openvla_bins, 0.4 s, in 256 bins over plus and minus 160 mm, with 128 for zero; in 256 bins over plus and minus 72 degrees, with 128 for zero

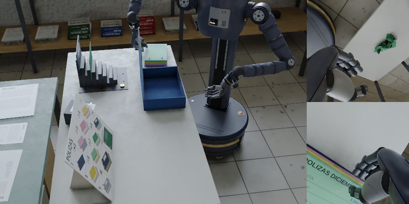R -62 -356 2377, 72 55 42, -69 56 46, 22, tips 14 28 124, 21 65 126, 4 65 125, -12 66 122, -27 67 109. L 322 -56 2171, -97 12 21, -22 -78 -59, 24, tips 15 -28 124, 21 -66 125, 4 -66 125, -12 -67 122, -28 -69 109. Base. Camera 2046, -2 -78 -62

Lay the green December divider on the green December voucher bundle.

117 120 130 128 132 123 57 128 128 128 128 128 128 128 128 128 128 128 128 128 128 128 128 128 128 128 128 128 64 128 128 128 128 128 128 128 128 128 128 128 128 128 128 128 128 128 128
